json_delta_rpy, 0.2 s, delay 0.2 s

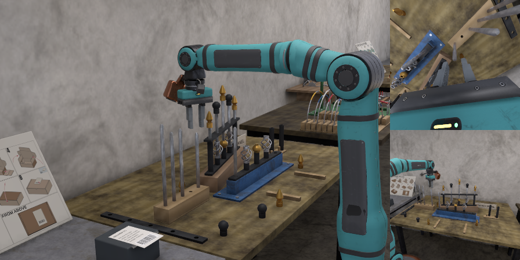R 641 35 1036, 0 0 -100, 35 94 0, 30. Base. Camera -493 1232 1410, 67 -70 -23, -73 -68 -3

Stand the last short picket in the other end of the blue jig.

{"arm": {"position": {"x": 0.4, "y": -0.2, "z": -16.6}}}
